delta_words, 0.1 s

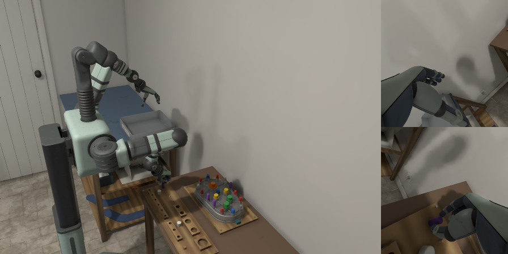R -116 1076 1368, -1 100 0, 68 1 74, 11, tips 13 22 104, 13 56 106, 5 36 62, -9 34 55. L -211 762 1706, 0 100 0, -89 0 -46, 81, tips 13 10 103, 18 -89 104, 3 -89 105, -11 -90 102. Base. Camera 1108, 1 47 88, 100 -3 0

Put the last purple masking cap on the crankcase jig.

R down 4 tipaway 0 close 6t500503500i500494500m500500500r500500500 L right 0 tipaway 0 B500500500
